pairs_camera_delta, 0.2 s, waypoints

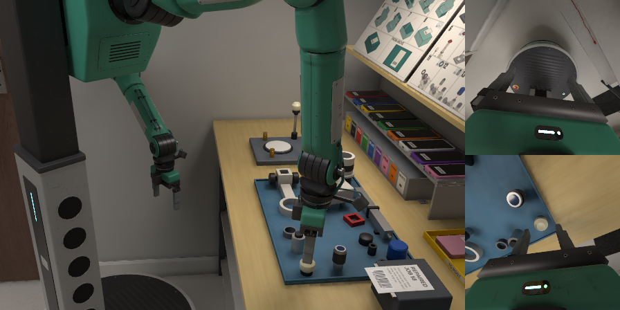R 168 207 1012, -4 90 42, -24 40 -88, 54. L -234 157 1623, -2 90 43, 68 33 -66, 110. Base. Camera 1494, 2 -90 -43

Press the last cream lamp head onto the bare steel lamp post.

R: position x=+1 y=+10 z=+3 rotation rx=-0.3 ry=+0.0 rz=+0.0 | L: position x=+0 y=+0 z=+0 rotation rx=-0.1 ry=+0.0 rz=+0.0 | base forward=+0 left=+0 turn_left=+0.0
